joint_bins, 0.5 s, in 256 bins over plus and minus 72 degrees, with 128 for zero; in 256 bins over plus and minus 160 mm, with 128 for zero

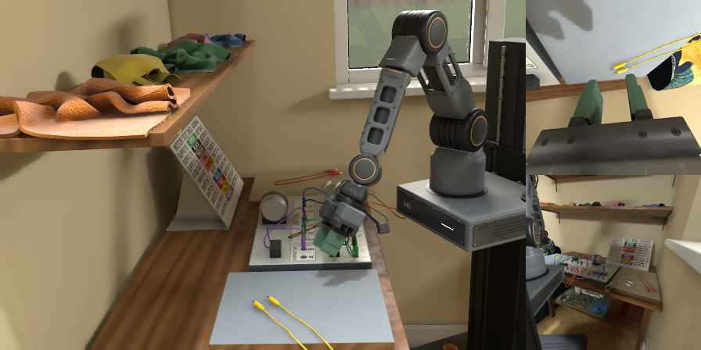R joints -20 28 123 58 -10 -36, 516 135 126, 57 4 -82, 5 99 9, 34. Torso joints 498. Base. Camera 1025 1191 676, -32 -90 -31, -93 35 -6

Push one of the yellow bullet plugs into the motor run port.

136 134 115 75 152 141 91 128 128 128 128
